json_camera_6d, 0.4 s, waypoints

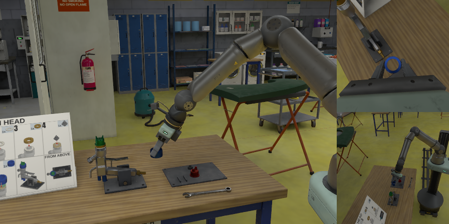R -45 142 1098, -47 81 36, 26 -26 93, 45. Base. Camera 1383, -2 -97 -26
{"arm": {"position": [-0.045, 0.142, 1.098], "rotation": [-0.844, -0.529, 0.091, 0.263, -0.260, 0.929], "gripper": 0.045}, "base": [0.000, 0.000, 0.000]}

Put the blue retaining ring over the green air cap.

{"arm": {"position": [-0.136, 0.080, 1.049], "rotation": [-0.856, -0.434, -0.282, -0.188, -0.247, 0.950], "gripper": 0.035}, "base": [0.000, 0.000, 0.000]}
